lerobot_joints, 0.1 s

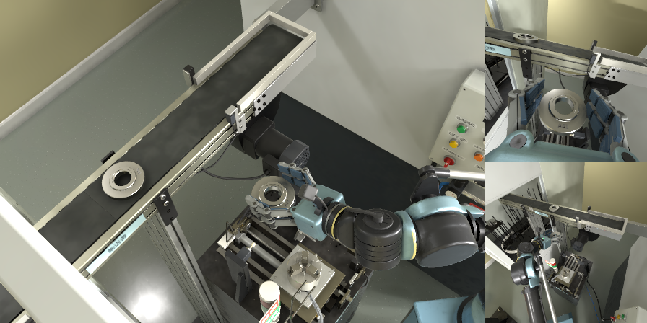R joints -93 -1 67 -63 53 -107, 410 655 1397, 67 64 -37, 69 -73 -1, 89. Camera -54 682 2218, 55 3 -84, -8 -99 -8
{"j1.pos": -92.8, "j2.pos": -1.4, "j3.pos": 66.6, "j4.pos": -63.3, "j5.pos": 52.7, "j6.pos": -106.7, "grip.pos": 74}

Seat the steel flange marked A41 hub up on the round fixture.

{"j1.pos": -94.8, "j2.pos": -3.3, "j3.pos": 72.8, "j4.pos": -63.7, "j5.pos": 59.7, "j6.pos": -103.6, "grip.pos": 66}
